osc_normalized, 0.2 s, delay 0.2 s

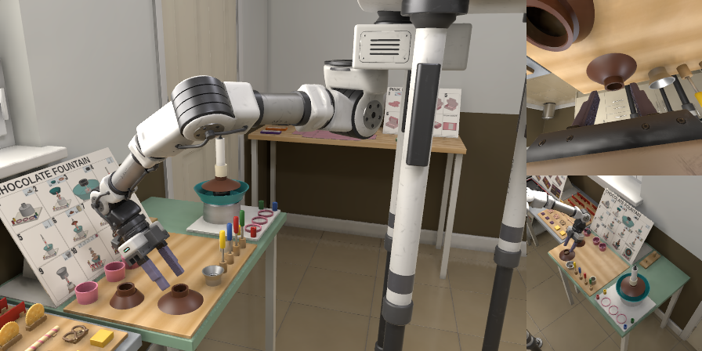R 603 184 67, -63 3 -78, -4 -100 0, 54. Base. Camera 176 947 562, 26 -92 -29, -96 -27 0

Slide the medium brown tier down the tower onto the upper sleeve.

[-0.031, 0.002, -0.048, 0.000, 0.004, 0.013, 0.02, 0.000, 0.000, 0.000]
